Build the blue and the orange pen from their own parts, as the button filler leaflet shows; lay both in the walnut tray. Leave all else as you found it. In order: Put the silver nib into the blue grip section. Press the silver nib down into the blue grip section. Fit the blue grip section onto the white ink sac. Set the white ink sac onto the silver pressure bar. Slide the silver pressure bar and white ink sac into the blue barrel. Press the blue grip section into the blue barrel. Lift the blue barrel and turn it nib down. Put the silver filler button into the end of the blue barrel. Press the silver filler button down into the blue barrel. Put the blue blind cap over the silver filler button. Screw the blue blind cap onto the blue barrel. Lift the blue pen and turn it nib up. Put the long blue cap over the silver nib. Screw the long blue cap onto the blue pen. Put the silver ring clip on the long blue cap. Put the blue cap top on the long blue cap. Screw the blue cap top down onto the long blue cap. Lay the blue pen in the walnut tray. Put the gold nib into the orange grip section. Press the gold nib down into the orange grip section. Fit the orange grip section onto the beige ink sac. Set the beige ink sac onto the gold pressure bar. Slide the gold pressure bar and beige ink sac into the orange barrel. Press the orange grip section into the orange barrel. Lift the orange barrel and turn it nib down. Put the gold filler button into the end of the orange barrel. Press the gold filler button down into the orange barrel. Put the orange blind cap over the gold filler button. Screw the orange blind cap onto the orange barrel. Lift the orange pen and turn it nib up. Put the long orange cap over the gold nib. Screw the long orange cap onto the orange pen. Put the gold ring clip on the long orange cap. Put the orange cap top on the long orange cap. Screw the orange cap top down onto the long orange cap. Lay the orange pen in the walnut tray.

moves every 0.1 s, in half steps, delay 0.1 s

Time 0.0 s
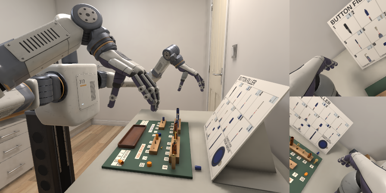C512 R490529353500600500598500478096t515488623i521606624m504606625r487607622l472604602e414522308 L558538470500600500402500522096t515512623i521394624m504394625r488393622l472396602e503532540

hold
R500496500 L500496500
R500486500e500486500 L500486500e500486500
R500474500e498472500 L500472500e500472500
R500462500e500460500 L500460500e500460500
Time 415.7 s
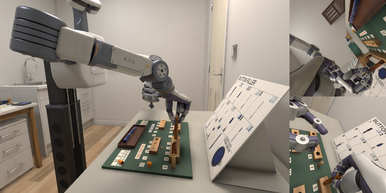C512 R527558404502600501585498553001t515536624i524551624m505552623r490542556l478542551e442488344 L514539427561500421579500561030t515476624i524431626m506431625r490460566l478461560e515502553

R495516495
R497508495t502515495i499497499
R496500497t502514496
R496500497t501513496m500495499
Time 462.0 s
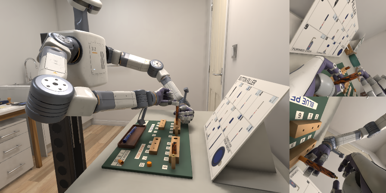C512 R536548441598516508493495600013t517527606i517567608m506544574r490540566l479539559e438524352 L537564442428495430432482571010t515467625i524444625m507441626r490457555l478458551e515511539

R500480500507504507500e516470490
R500476502518512517500e524458489
R502478502528520528500
R502480502537526540500
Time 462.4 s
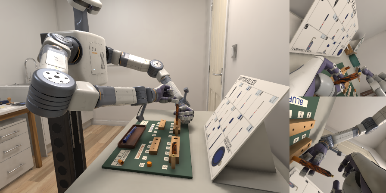C512 R536544441598521506497487599013t517527606i517567608m506544574r490540566l479539559e441519351 L537564442428495431432482571010t515467625i524444625m507441626r490457555l478458551e515511540

R502484502541530548500
R502484500541530554500
R502484500538530558500
R504484499536528562500
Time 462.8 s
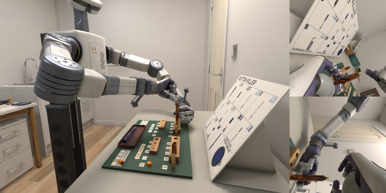C512 R536542441586551497525464590013t517527606i517567608m506544574r490540566l479539559e447510350 L537564442428495431432482571010t515467625i524444625m507441626r490457555l478458551e515511539

R504484499535526564500
R507486497533524565500e535420507
R505488497529520567500
R503490494527516567500
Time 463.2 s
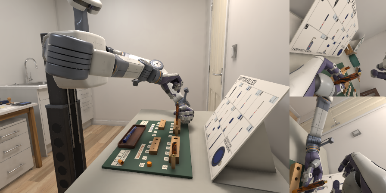C512 R536540441554584501558462572013t517527606i517567608m506544574r490540566l479539559e455496351 L537564442428495431432482571010t515467625i524444625m507441626r490457555l478458551e515511539

R501494494524514560500
R501496496518508545500
R500498498512504530500
R498500500 Lt500490497i499505498
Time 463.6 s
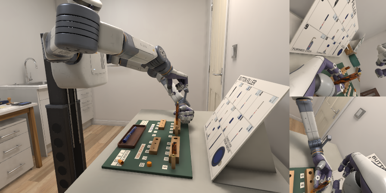C512 R535539440517598512577479561013t517527606i517567608m506544574r490540566l479539559e460483354 L537564442428495431432482571010t515467625i524444625m507441626r490457555l478458551e515511539

hold
hold
R500500500
hold
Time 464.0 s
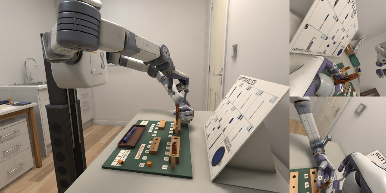C512 R535539440511598515578483560013t517527606i517567608m506544574r490540566l479539559e460482354 L537564442428495430432482571010t515467625i524443625m507441626r490457555l478458551e515511539

Rt501500500i500501501
Rt518509503i499512507m500498508r500500502
Rt539527498i499536510m498515537r499503523l500500510
Rt546545487i505561497m497563550r495535552l495513535
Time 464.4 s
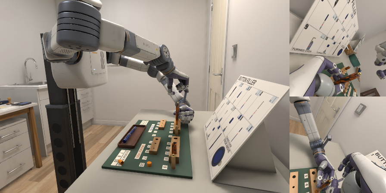C512 R535539440511598515578482560012t527531609i516574613m506542579r490539567l479539560e460482354 L537564442428495430432482571010t515467625i524443625m507441626r490457555l478458551e515511539

Rt531555473i508557486m498605520r493588540l486551542
Rt500554466i508538481m500589493r494597510l480579517
Rt489535477i506515489r497566484l484568492
Rt492516487i503503498m501514489l494528489
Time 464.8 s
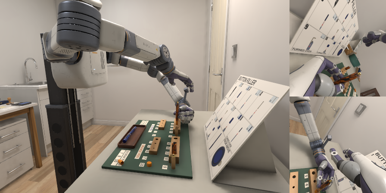C512 R535539440511598515578482560032t565594580i524639601m504643611r483629611l462601601e460482354 L537564442428495430432482571010t515467625i524443625m507441626r490457555l478458551e515511539

Rt497500501i497485513m500494505r500505495l500506495
Rt497483511i491455527m499450520r501471515l502489507
Rt487469515i491426525m500406500r505421508l508453511
Rt476457507i496425511m502412465r507406470l516427487
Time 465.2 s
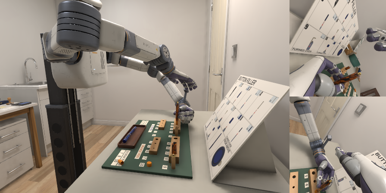C512 R535539440511598515578482560007t556594583i519613621m503617624r483623614l461610596e460482354 L537564442428495430432482571010t515467625i524443625m507441626r490457555l478458551e515511539

Rt470458496i500453500m504448450r506435451l515439465
Rt478470495r503478458l514472459
Rt488485496i500496499
Ri500497499m500499496r500500493l502499494
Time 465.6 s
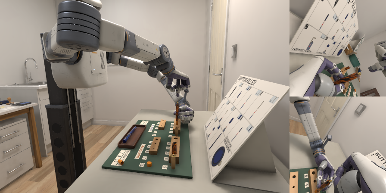C512 R535539440511598515578482560000t526547583i517553626m506544577r490540570l478539565e460482354 L537564442428495430432482571010t515467625i524443625m507441626r490457555l478458551e515511539

R500502500t497498498l500500497
R500508500t497499498i500498499
R498514500i500498500
R498516500
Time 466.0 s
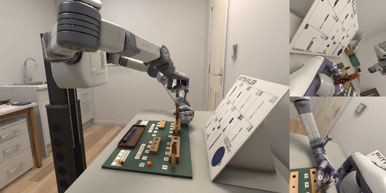C512 R535540440511598515578482560000t521545580i517549625m506544574r490540566l478539560e460483354 L537564442428495430432482571010t515467625i524443625m507441626r490457555l478458551e515511539

R498514500
R500508500
hold
hold
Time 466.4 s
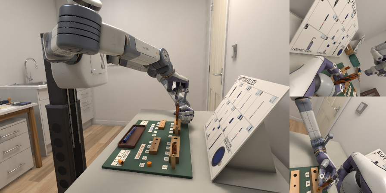C512 R535542440511598515578482560000t521544580i517547624m506544574r490540566l478539560e460484354 L537564442428495430432482571010t515467625i524443625m507441626r490457555l478458551e515511539

R500504500
R502508500
R502512500
R502514502
R500516502
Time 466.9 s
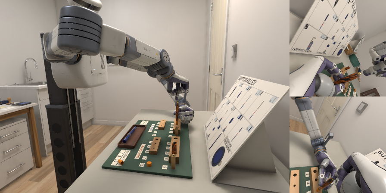C512 R535544440511598515578482560000t521544580i517547624m506544574r490540566l478539560e461485355 L537564442428495430432482571010t515467625i524443625m507441626r490457555l478458551e515511539

R500516500
R500522498
R501528496
R501532496
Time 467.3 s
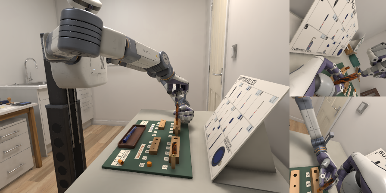C512 R535545441512598515578481560000t521544580i518546624m506544574r490540566l478539560e461486355 L537564442428495430432482571010t514467624i524443625m507440626r490457555l478458551e515511539

R499536496
R499536494 L502500498500500500500t502491498
R499536494497502506500i499503501
Ri499504501
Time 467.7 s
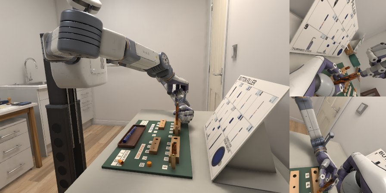C512 R535545441513598516578480560000t521544580i518545624m506544574r490540566l478539560e461487355 L537564442428495430432482571010t514467624i524443625m507440626r490457555l478458551e515511539

hold
hold
R499526494i499507502e504500503
R499514494i499508503
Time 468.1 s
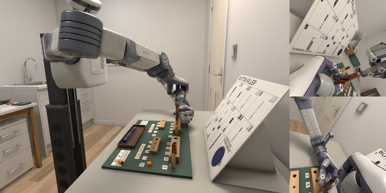C512 R535545441513598516578481559000t521544580i518545623m506544574r490540566l478539560e461487355 L537564442428495430432482571010t514467625i524443625m507440626r490457555l478458551e515511539

R501494494i499506502
R501476496i499506502
R500466500i499503501 L500500500
R498468502i500499500
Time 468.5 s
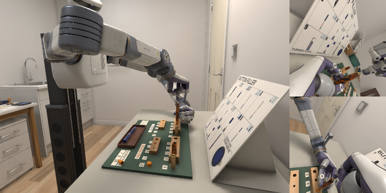C512 R535542440511598515579483559000t521544580i517551626m506544574r490540566l478539560e461484355 L537564441428495430432482571010t515467625i524443625m507440626r490457555l478458551e515511539

R498480500i501497499
R500494500
Ri500498500
hold
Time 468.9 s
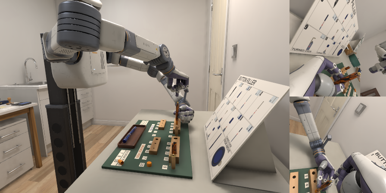C512 R535539440511598514579483559000t521545580i517549625m506544574r490540566l478539560e460482354 L537564442428495430432482571010t515467625i524443625m507441626r490457555l478458551e515511540

hold
R500500500i500501500
Rt500500509i499511503
Rt498491530i497531505
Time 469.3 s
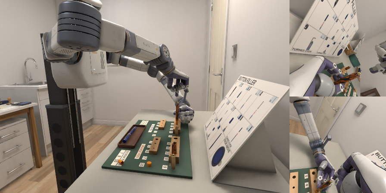C512 R535539440511598514579483559000t521544580i517547624m506544574r490540566l478539560e460482354 L537564442428495430432482571010t515467625i524443625m507441626r490457555l478458551e515511540

Rt496467543i497547502
Rt495450533i499547496l501500500
Rt497456515
Rt498472500
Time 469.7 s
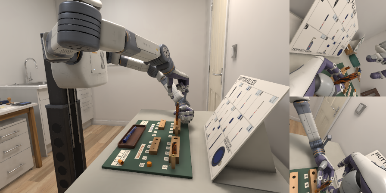C512 R535539440511598514579483559048t516507625i515596627m506544574r490540566l478539560e460482354 L537564442428495430432482571010t515467625i524443625m507441626r490457555l478458551e515511540

Rt499488498i500507498
hold
hold
hold
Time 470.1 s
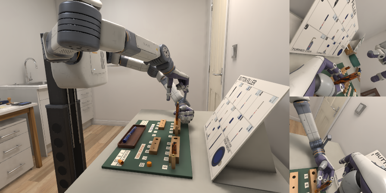C512 R535539440511598514579483559071t515488623i515605624m506544574r490540566l479539560e460482354 L537564442428495430432482571010t515467625i524443625m507441626r490457555l478458551e515511540

R490498486500492500500t500511501i500488501
R478498473500482500500t500516501i500488501
R466498457498468502500t500514501i500487501
R459498450496458501500t500512500i500488500
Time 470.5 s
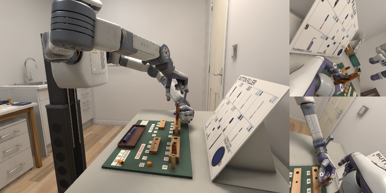C512 R532539436509598515573483566053t515501624i515593625m506544574r490540566l479539560e457482352 L537564442428495430432482571010t515467625i524443625m507441626r490457555l478458551e515511540

R456500443496446501500t500513500i500487500e453548473
R452504441496434501500t500513500i500489500e462566480
R448506438496424501500t500511500i500488500e479548491
R445506433496416501500t500509500i500488500e490524497
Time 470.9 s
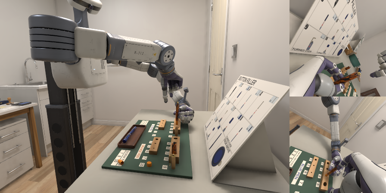C512 R522539424502599514540486590031t515515625i515579625m506544574r490540566l479539560e448490347 L537564442428495430432482571010t515467625i524443625m507441626r490457555l478458551e515511540

R439508431496410501500t500508500i500493500e504512503
R438510428494408499500t500504500i500495500
R438514428494406499500t500503500i500497500
R438518426494404499500t500501500e517498509
